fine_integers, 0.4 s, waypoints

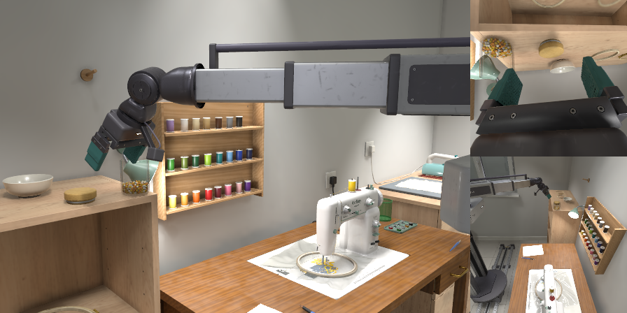R 723 418 472, 56 17 -81, -30 95 0, 94. Base. Camera -74 791 602, 73 -66 -15, -67 -74 0
72271,41808,47162,-3822,24890,1216,9387,0,0,0

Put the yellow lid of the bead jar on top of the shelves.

71625,41624,47155,-3850,24891,1195,9387,-5,-48,0
